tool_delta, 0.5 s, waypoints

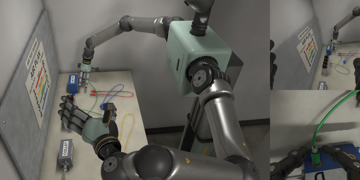R -336 1012 1342, -23 96 -13, 15 -10 -98, 20, tips 0 -20 145, 23 100 132, 0 18 146, -23 101 130. L -110 455 470, -42 10 90, 87 34 36, 126, tips 0 76 145, 23 -74 147, 0 -74 147, -23 -74 147. Base. Camera 1939, 3 63 78, 100 -5 0

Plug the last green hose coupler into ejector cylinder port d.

R500499501500500500491t500506500i500503497m500496501r500501499 L500500500500500500500 B500500500
